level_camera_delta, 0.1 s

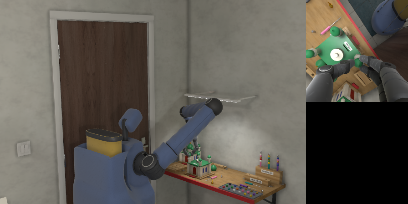R 279 878 2914, -1 100 0, -100 -1 -5, 12, tips 0 -17 176, 15 16 177, -15 18 177. Base. Camera 1049, 0 16 99, 100 1 0

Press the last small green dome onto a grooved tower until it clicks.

R499502499500500499488t500531483i500475489m500473487 B500500500
